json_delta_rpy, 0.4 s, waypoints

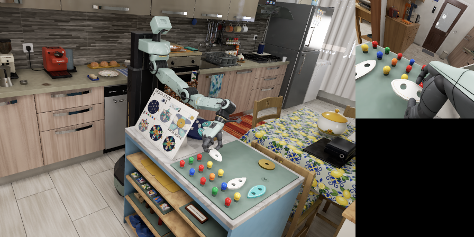R 873 -169 73, 21 -2 -98, -9 -100 0, 28, tips 22 24 131, 22 88 131, 8 54 77, -13 52 68. Base. Camera 1628 -1123 812, -68 60 -43, 62 78 11

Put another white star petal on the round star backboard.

{"arm": {"position": {"x": 0.1, "y": -0.1, "z": 102.3}, "grip": 0.11, "thumb": {"thumb_x": 0.8, "thumb_y": 8.0, "thumb_z": -2.0}, "index": {"index_x": 1.0, "index_y": -7.0, "index_z": -2.0}, "middle": {"middle_x": 0.0, "middle_y": -0.2, "middle_z": 0.3}, "ring": {"ring_x": 0.0, "ring_y": 0.1, "ring_z": -0.1}}, "base": {"forward": -0.1, "left": 0.0, "turn_left": 0.0}}
